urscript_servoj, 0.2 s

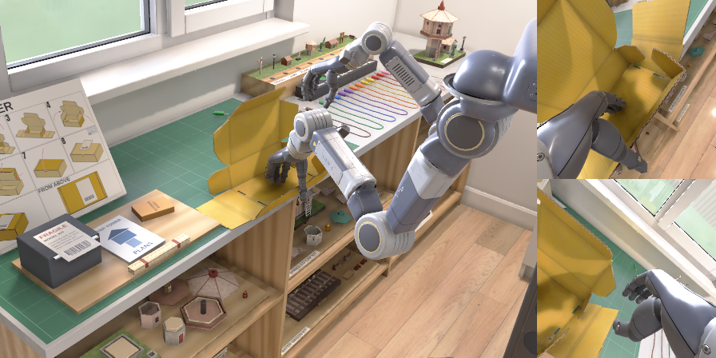R joints 9 43 -22 90 11 -87 13, 606 -127 947, 10 6 -99, 99 9 10, 44, tips 15 17 124, 21 76 125, 4 77 125, -13 77 121, -28 79 109. L joints 4 26 -23 86 13 -78 -4, 529 71 789, -10 4 -99, -90 42 10, 96, tips 15 11 124, 21 -104 124, 4 -103 125, -13 -104 122, -28 -102 103. Torso joints 547. Base. Camera -199 1167 1572, 51 -70 -50, -78 -62 6
servoj([0.1489, 0.7548, -0.3823, 1.5719, 0.1915, -1.5218, 0.2331]) # right
rq_move(138) # right
set_thumb([0.015, 0.017, 0.124]) # right
set_index([0.021, 0.076, 0.125]) # right
set_middle([0.004, 0.077, 0.125]) # right
set_ring([-0.013, 0.077, 0.121]) # right
set_little([-0.028, 0.079, 0.109]) # right
servoj([0.0661, 0.4503, -0.4062, 1.4990, 0.2208, -1.3695, -0.0664]) # left
rq_move(0) # left
set_thumb([0.015, 0.011, 0.124]) # left
set_index([0.021, -0.104, 0.124]) # left
set_middle([0.004, -0.103, 0.125]) # left
set_ring([-0.013, -0.104, 0.122]) # left
set_little([-0.028, -0.102, 0.103]) # left
set_torso([0.547])
set_base([0.000, 0.000, 0.0000])

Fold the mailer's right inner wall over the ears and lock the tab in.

servoj([0.0614, 0.8410, -0.3909, 1.4705, 0.0759, -1.5776, 0.4102]) # right
set_middle([0.004, 0.076, 0.125]) # right
servoj([0.0756, 0.4361, -0.4055, 1.4672, 0.2324, -1.3289, -0.1022]) # left
set_thumb([0.015, 0.010, 0.125]) # left
set_ring([-0.012, -0.104, 0.122]) # left
set_base([0.000, 0.000, -0.0001])
